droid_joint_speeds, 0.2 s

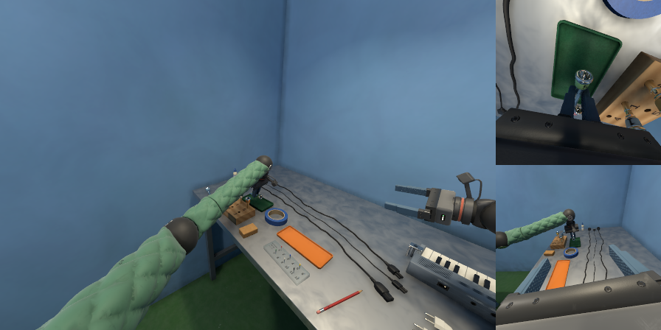R joints 52 101 -58 125 -2 15 -96, 650 -464 275, 74 65 -16, 67 -73 13, 110. L joints 71 0 -53 51 34 -99 82, 1042 -42 58, 23 18 -96, -71 70 -4, 13. Torso joints 573. Camera 155 -7 572, 93 1 -36, 0 -100 -1

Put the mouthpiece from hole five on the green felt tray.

[0.00, 0.00, 0.00, 0.00, 0.00, 0.00, 0.00, 0.00, 0.03, -0.06, -0.13, -0.11, -0.08, 0.06, -0.18, 0.91, 0.000]
